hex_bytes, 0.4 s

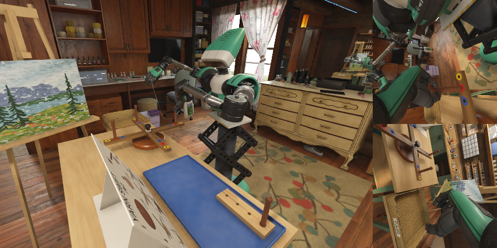R -265 257 1406, -47 86 18, -38 -1 -93, 53, tips 15 13 124, 21 80 126, 4 81 125, -12 81 122, -27 83 109. L -62 354 1085, -50 84 23, -44 -1 -90, 4, tips 15 -33 123, 16 -59 125, 6 -45 63, -10 -42 56, -22 -42 51. Base. Camera 536, 0 39 92, 100 -1 0

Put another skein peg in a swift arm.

80080080080080080073080080080080080080080080080080080080080080080083D7FF862800800800FFF800800800800800800800800800800800800800800800800800800
